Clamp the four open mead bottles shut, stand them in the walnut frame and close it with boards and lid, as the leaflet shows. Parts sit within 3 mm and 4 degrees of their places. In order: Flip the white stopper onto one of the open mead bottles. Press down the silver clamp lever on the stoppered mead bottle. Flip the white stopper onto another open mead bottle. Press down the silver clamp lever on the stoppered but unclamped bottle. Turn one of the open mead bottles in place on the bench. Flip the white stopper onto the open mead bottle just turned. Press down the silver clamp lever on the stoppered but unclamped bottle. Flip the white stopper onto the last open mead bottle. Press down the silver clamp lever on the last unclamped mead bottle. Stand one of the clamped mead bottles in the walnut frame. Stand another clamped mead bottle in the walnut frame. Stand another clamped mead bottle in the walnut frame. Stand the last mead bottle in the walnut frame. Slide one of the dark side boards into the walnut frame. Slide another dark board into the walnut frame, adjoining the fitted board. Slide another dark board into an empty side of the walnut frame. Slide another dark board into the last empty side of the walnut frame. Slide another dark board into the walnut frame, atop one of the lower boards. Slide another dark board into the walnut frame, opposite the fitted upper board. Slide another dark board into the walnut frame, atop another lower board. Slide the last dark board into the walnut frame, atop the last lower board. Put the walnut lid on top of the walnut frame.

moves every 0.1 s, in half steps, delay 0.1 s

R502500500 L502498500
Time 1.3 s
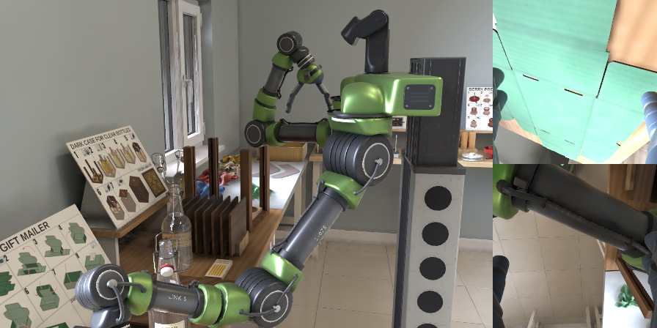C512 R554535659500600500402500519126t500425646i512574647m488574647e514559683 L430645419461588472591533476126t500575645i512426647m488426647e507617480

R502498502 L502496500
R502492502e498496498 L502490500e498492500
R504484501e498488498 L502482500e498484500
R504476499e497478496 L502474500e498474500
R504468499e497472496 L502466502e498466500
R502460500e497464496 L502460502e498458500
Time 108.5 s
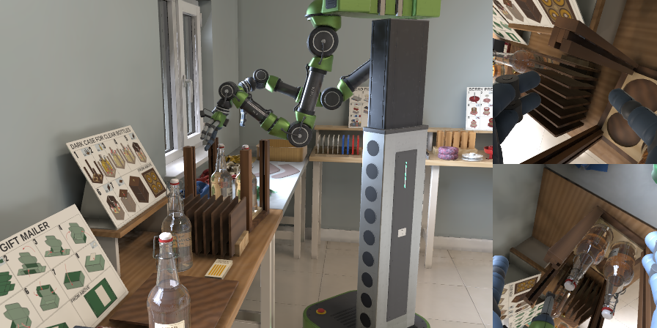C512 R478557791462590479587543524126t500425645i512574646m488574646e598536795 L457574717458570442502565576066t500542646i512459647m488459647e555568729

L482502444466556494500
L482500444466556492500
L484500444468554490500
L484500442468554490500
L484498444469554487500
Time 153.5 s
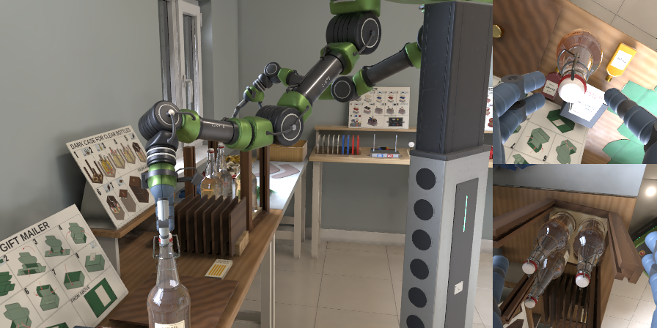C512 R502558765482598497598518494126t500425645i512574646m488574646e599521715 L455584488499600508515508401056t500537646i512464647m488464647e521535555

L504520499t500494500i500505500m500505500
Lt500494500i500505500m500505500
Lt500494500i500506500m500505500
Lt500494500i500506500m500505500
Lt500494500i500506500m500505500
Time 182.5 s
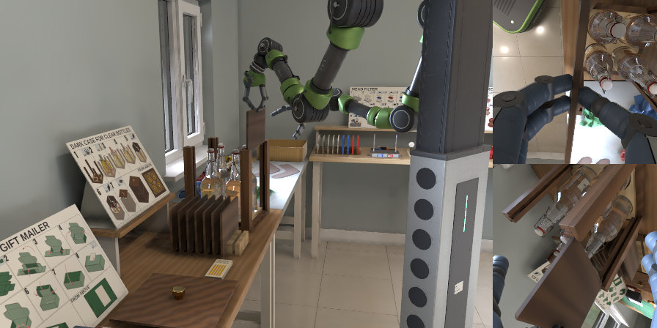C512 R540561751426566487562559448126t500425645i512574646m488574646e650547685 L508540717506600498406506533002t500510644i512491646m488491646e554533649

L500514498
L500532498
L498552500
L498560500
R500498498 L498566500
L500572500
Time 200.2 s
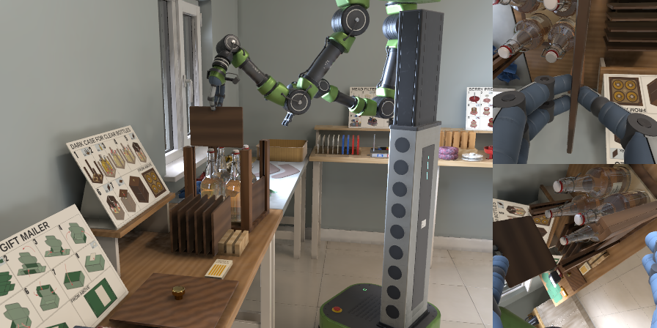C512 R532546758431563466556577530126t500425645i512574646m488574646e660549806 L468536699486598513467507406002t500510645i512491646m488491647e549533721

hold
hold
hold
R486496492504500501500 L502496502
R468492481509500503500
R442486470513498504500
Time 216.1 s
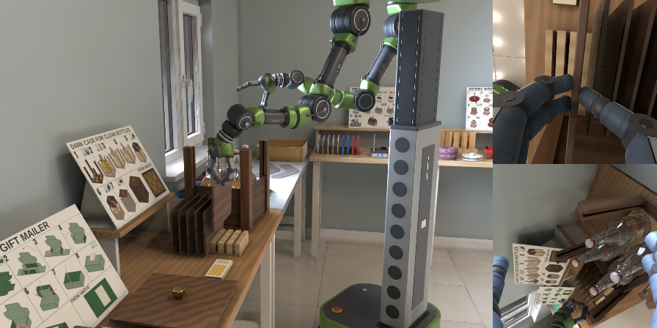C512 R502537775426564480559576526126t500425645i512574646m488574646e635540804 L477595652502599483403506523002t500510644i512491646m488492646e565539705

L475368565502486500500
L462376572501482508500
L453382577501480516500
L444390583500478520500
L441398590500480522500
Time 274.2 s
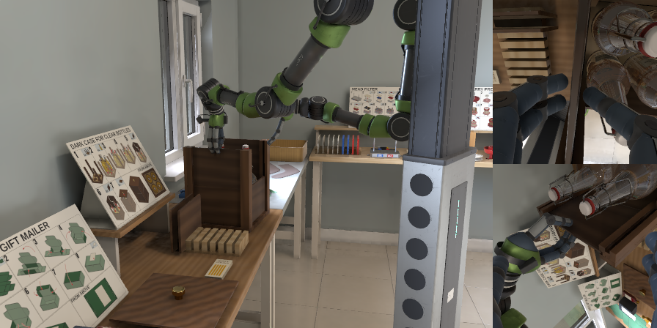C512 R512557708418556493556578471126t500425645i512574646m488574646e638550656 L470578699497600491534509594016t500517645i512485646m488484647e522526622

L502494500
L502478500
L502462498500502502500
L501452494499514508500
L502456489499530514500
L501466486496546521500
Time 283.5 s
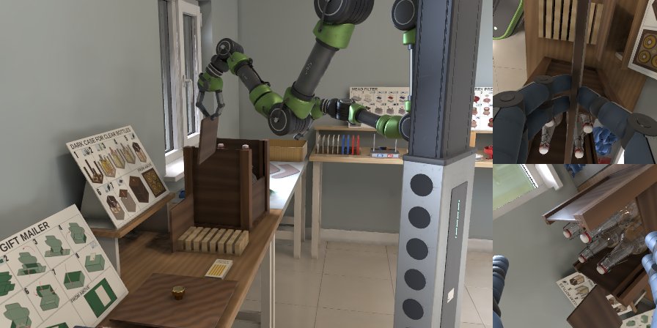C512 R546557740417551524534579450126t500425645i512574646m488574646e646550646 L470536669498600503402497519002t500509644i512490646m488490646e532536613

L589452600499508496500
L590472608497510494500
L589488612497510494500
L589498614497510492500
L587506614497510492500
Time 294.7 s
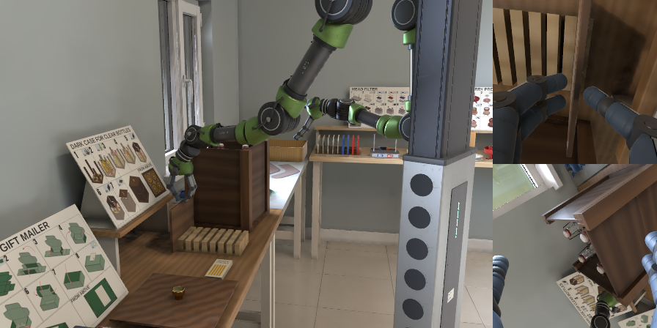C512 R545557739417551524534579450126t500425645i512574646m488574646e646550646 L440615658500600500403500523016t500517646i512484647m488484647e524536604

L502518498
hold
hold
hold
R484494493504496499500 Lt500495500i500504500m500504500
R463490484508492499500 Li500505500m500505500
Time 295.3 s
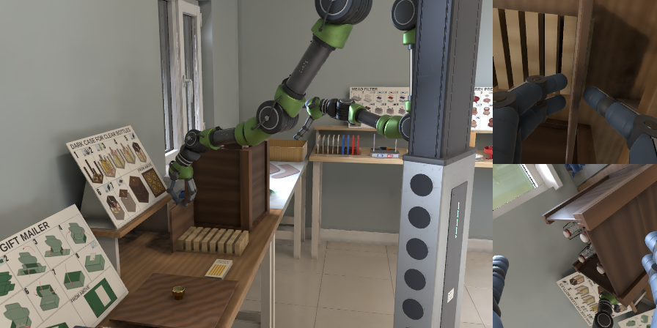C512 R545557739417551524535579450126t500425645i512574646m488574646e646550646 L440618658500600500403500522016t500517646i512484647m488484647e523535605

R430484472513484496500 Lt500494500i500505500m500505500
R406480462519480493500 Lt500494500i500505500m500505500
R384476454523474490500 Lt500497500i500505500m500505500
R371472448525472490500 Lt500494497i500504498m500505498
R364468445527470489500 L502498500t500483491i500513494m500513494
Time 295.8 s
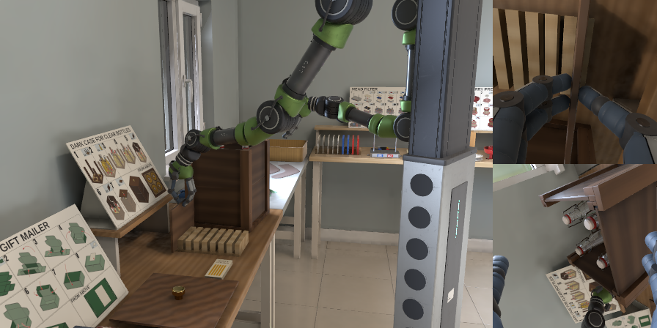C512 R526553732417553519544583465126t500425645i512574646m488574646e639551656 L439618658500600500403500522005t500511647i512490647m488490647e523535605

R364470445527470491500 L502496500t500472483i500520489m500521489
R373470448525472492500 L500484500t500471481i500523487m500523487
R384472452523474492500 L500468498m500524487
R409476459519480493500 L500444498i500523488
R434482469513484494500 L502422500t500472483
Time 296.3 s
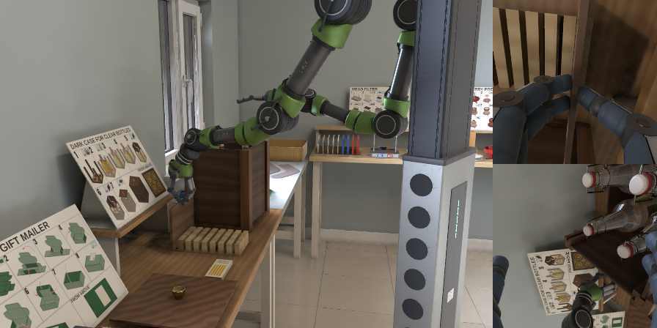C512 R500548722418555513554583490126t500425645i512574646m488574646e626549665 L439616658500600500403500523002t500509644i512491646m488491646e524536604

R464490482508492497500 L497394507500498502500
L495376517500494502500
L491364528500492502500
L487358539500490502500
L484356546502490502500
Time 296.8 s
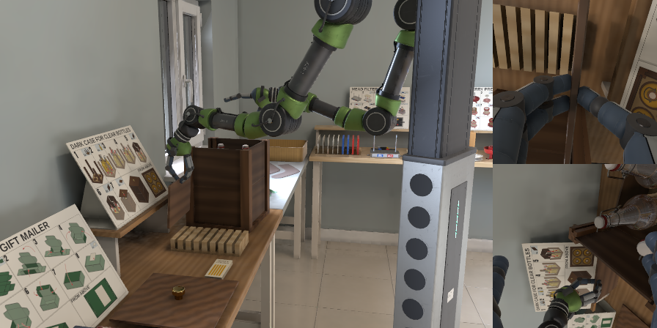C512 R491546718419557511557582499126t500425645i512574646m488574646e619547668 L438594661499600501402499520002t500509644i512491646m488491646e525536604

L482356548503490504500
L482356550503492506500
L485356551503494506500
R504496497 L491358554505496507500
L496360558
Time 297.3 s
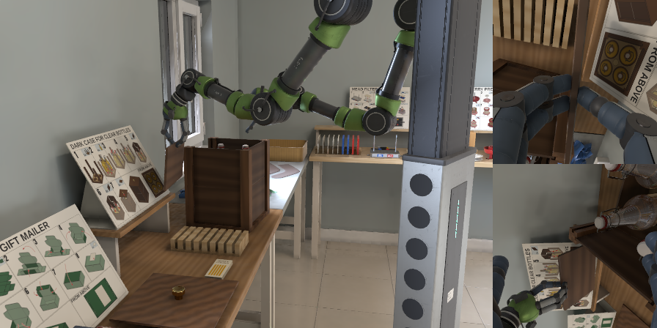C512 R491546718419557511557582499126t500425645i512574646m488574646e619547668 L434562671496600503401495513002t500509644i512491646m488491646e518528613

L512366567502504502500
L529374574499512494500
L552398576494522487500
L566422572490530479500
L565448559490528479500
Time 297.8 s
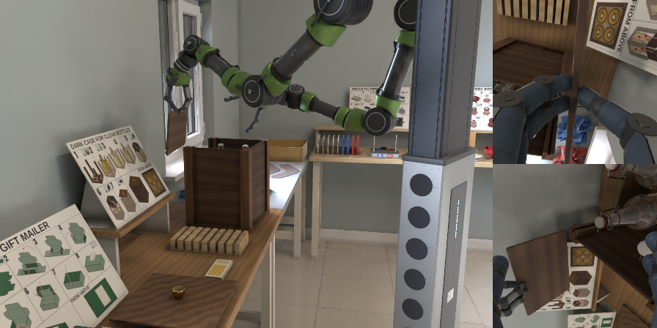C512 R491546718419557511557582499126t500425645i512574646m488574646e619547668 L438533688499600503402498521002t500509644i512490646m488491646e512513628

L552466543491522481500
L532482523494514489500
L516490507
hold
hold
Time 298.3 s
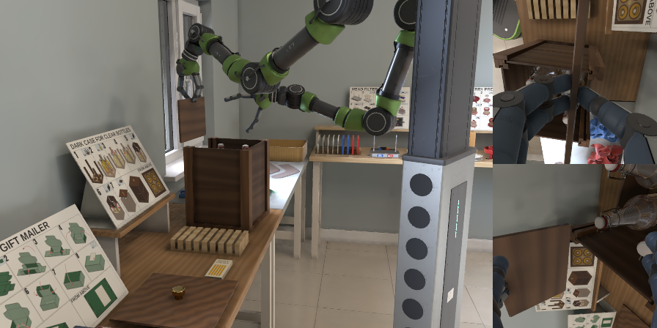C512 R491546718418557511557582499126t500425645i512574646m488574646e619547668 L447527696509600497406509533002t500509644i512490646m488491646e511507633

hold
hold
hold
R504498501
hold
hold
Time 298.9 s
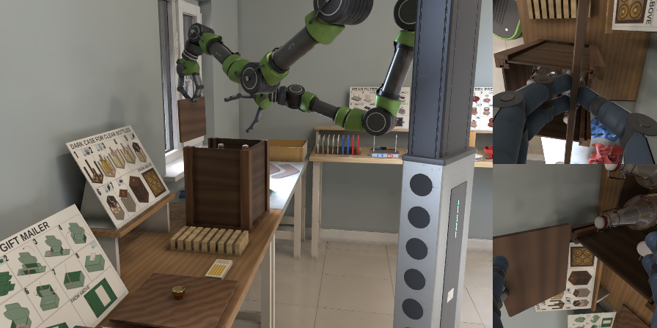C512 R491546718419557511557582499126t500425645i512574646m488574646e619547668 L447527696509600497406509533002t500509644i512490646m488491646e511507633

R504498499
hold
Lt500473484m500524487
hold
B502497500
B509488500
B518476500
R504502509 B527466500
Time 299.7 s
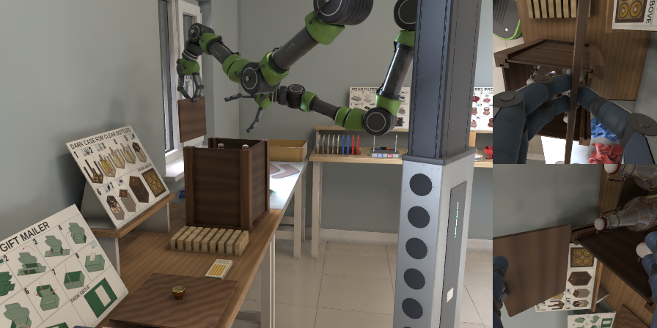C512 R491545720419557511557582499126t500425645i512574646m488574646e620547674 L447527698509600498406509533002t500509644i512491646m488491646e512507639

B533458500
L505500515 B535454500
B534455500
B531461500
B524469501
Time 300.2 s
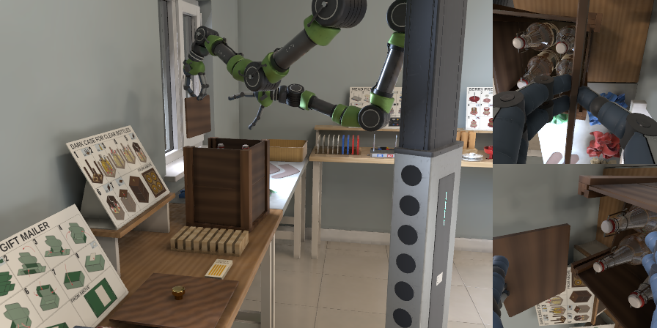C512 R494547753419557510557582498126t500425645i512574646m488574646e622547703 L450528730509600496406509533002t500509644i512491646m488491646e515507668

B515480501
hold
hold
hold
hold
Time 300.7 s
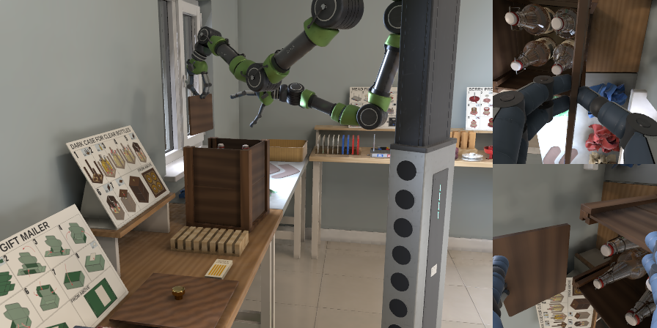C512 R495546759418557511557582499126t500425645i512574646m488574646e623547708 L451527736509600497406509533002t500509644i512491646m488491646e515507674

hold
L504500509500500500500
hold
hold
hold
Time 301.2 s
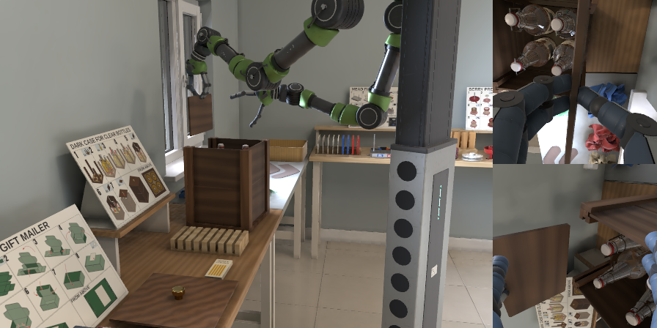C512 R495546760419557510557582499126t500425645i512574646m488574646e623547709 L451528737509600497406509533002t500509644i512491646m488491646e515507674

Lt500474485i500524487m500525486
hold
hold
L503514504
L503530508
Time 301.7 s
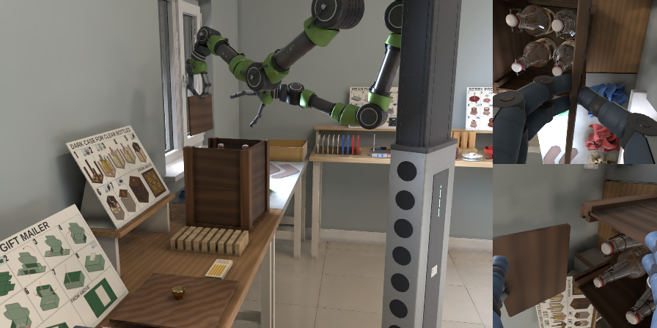C512 R495546759418557511557582499126t500425645i512574646m488574646e623547709 L451527736509600497406509533002t500509645i512491646m488491646e515507674

L503542508
L503542506
L502530502
hold
L504500499500502500500
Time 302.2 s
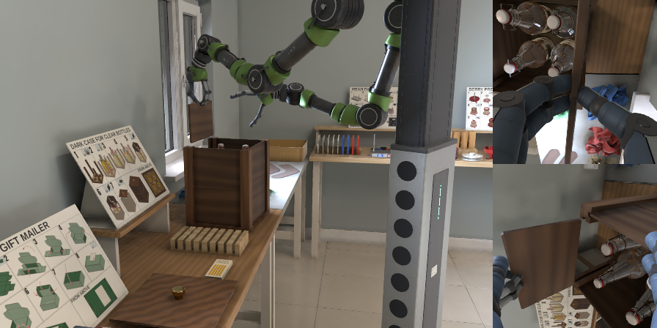C512 R495546759418557511557582499126t500425645i512574646m488574646e623547709 L451536738509600497406510533002t500509645i512491646m488491646e517509673

hold
hold
L502498498
L500500498
L498500498
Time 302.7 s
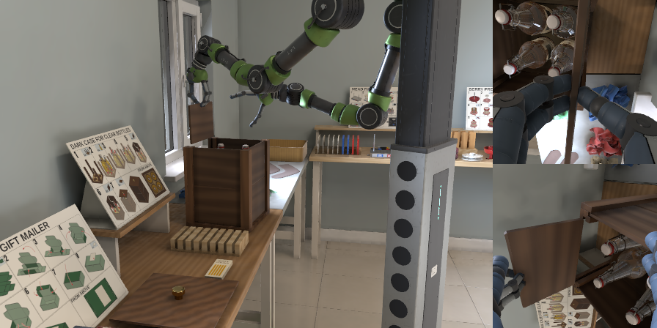C512 R495546759418557511557582499126t500425645i512574646m488574646e623547709 L451536738509600497406510534002t500509645i512491646m488491646e517509673

L498500498
hold
L500500498
L500502500
L502504500
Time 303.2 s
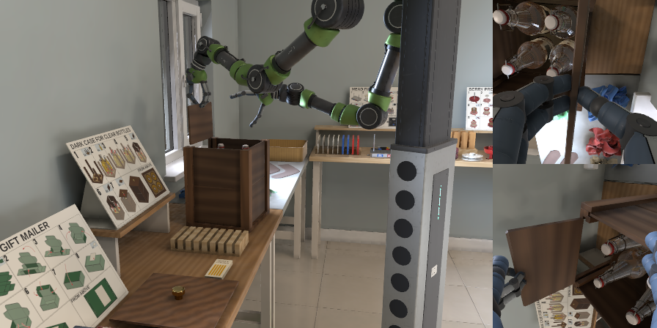C512 R495546759418557511557582499126t500425645i512574646m488574646e623547709 L450537738509600497406510534002t500509645i512491646m488491646e516509673

L502506498
L504508497
L504510497
L504510497
L502506498
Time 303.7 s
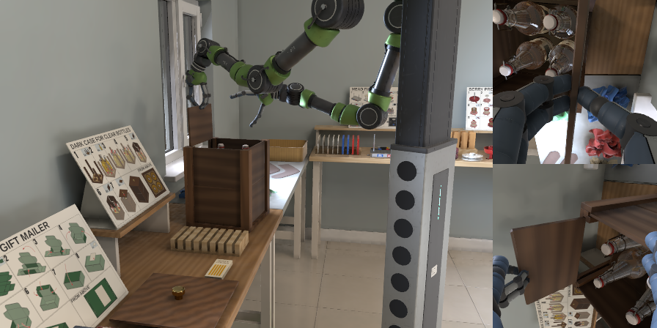C512 R495546759418557511557582499126t500425645i512574646m488574646e623547709 L450539738509600497406510534002t500509645i512491646m488491646e517510673

hold
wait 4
L504496499
hold
hold
L506516497
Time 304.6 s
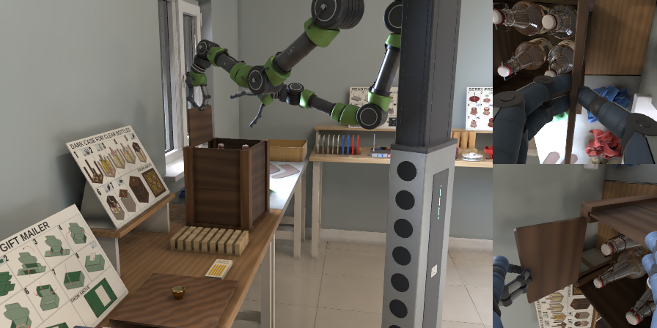C512 R495546759418557511557582499126t500425645i512574646m488574646e623547709 L450540738509600497406510534002t500509645i512491646m488491646e517510673

L507536495
L507556495
L507566495
L506576497
L506584497
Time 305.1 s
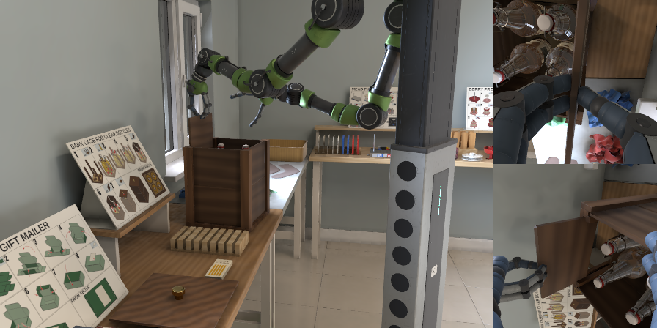C512 R495546759418557511557582499126t500425645i512574646m488574646e623547709 L451552738509600497406510534002t500509645i512491646m488491646e519514671

L506596497
L504602497
L504592497
L504572497
L504550497
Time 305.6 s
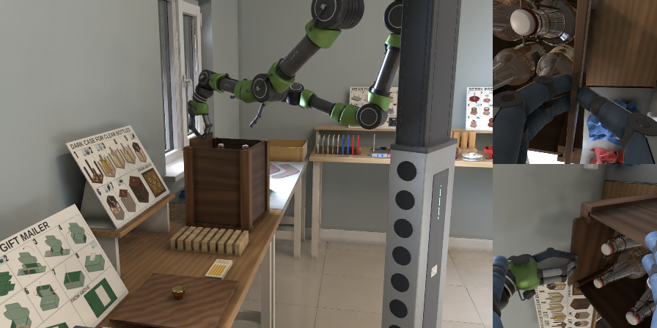C512 R495546759419557511557582499126t500425645i512574646m488574646e623547709 L451572738509600497406510534002t500509645i512491646m488491646e521517669

L504532497t500475486m500526485
L504516497
hold
hold
hold
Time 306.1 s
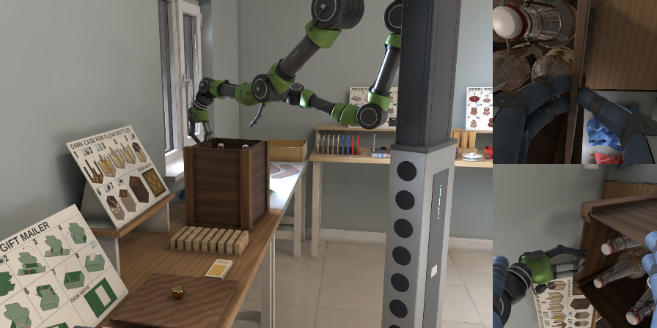C512 R495546759418557511557582499126t500425645i512574646m488574646e623547709 L451577738509600497406509534002t500509645i512491646m488491646e521517669

R517500505498502498500 L504500497t500480490i500519490m500520489
R535504514495502497500 Lt500493497i500507497m500507497
R561508526491504494500 Lt500501500i500499500m500499500
R579512535486506492500 L504496497t500502500i500498500m500498500
R599514543484508489500 L504480497t500503500i500497500m500497500
R612518549481510487500 L503462493500498500500t500503500i500496500m500496500
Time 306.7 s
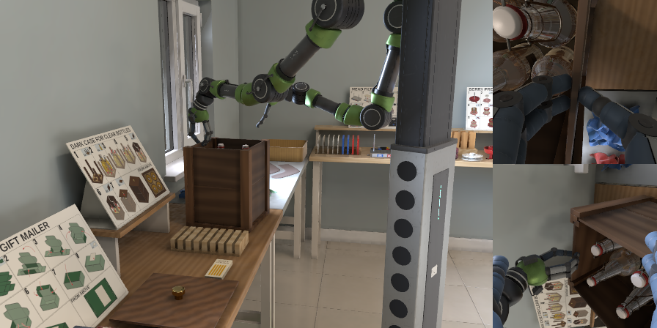C512 R506548764421561509560580492126t500425645i512574646m488574646e629549707 L451577738509600497406510534007t500512645i512489646m488489646e521517669

R621518552479512485500 L501446471500494502500t500512500i500488500m500488500
R623520553479512485500 L497442440501490504500t500520500i500481500m500481500
R623520551479512483500 L495454401501486506500t500525500i500475500m500475500
R623518551479512483500 L492470373503482506500t500519500
R623518551479514483500 L491492357503482504500m500488500
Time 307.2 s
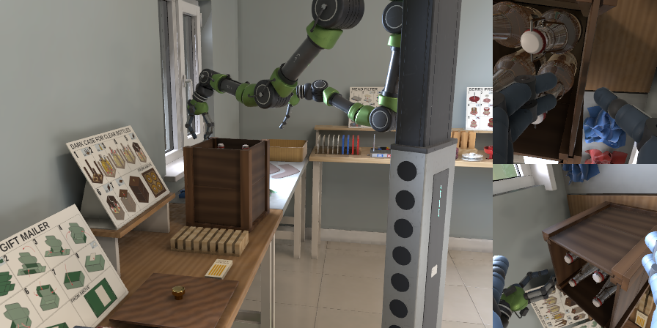C512 R530552775428569506566571477126t500425645i512574646m488574646e637550705 L450567729507600498405507529044t500531645i512471647m488471647e523523663

R621518552481514483500 L492506351501482504500i500495500
R612518549481512483500 L494520353498482502500
R599516543483510485500 L497530356498482502500
R579512535485510486500 L499544360500482500500
R557508524490508490500 L502554364500482500500
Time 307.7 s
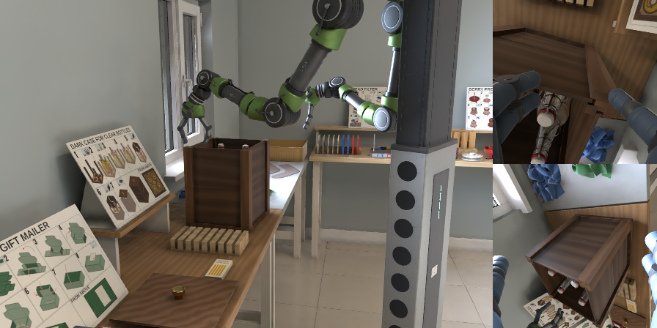C512 R557556787437578500571557459126t500425645i512574646m488574646e640550705 L449570695504600500401504514066t500542645i512459647m488459647e532539641

R533504512 L502564365498482500500
L505568369498484500500
L505572371498484500500
R502498500 L506574375500484500500
L508576375500482500500
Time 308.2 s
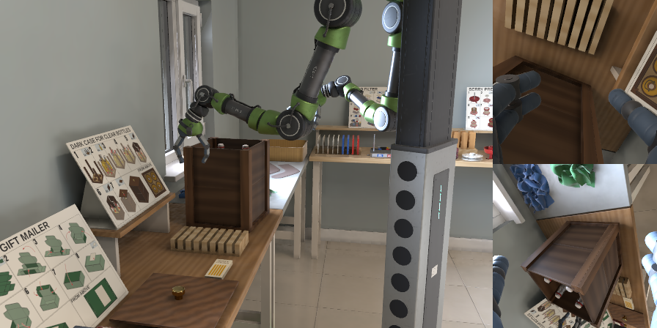C512 R563557789440580499572553455126t500425645i512574646m488574646e640550706 L449584666504600501400504501066t500542645i512459647m488459647e542546627

L508578377498482500500
L510578376498482500500
L511580378498482500500
L511580378498482502500
L511580378498482502500
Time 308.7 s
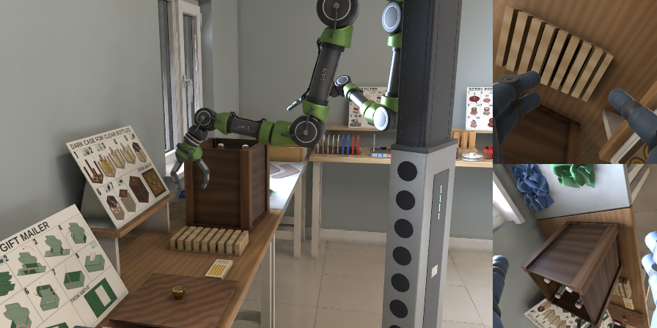C512 R563557789440580499572553455126t500425645i512574646m488574646e640550706 L451602638504600501401504487066t500542645i512459647m488459647e551549619

L511580378498482502500
L511580380499482504500
L511582380497482505500
L513580382497482505500
L512576386496484503500
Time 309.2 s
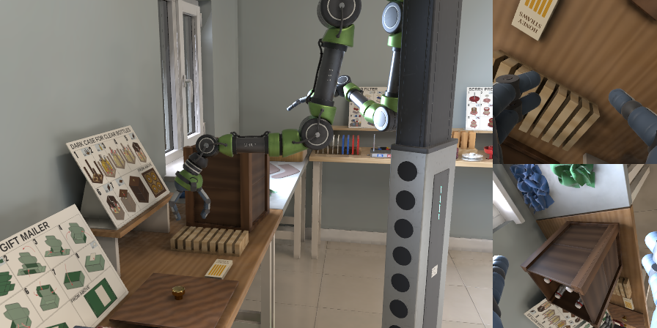C512 R563557789440580500572553455126t500425645i512574646m488574646e640550706 L453620612502600501404502473066t500542645i512459647m488459647e554549615

L512568396498486502500
L509556415498488502500
L507540438499490504500
L504522465
L503508483
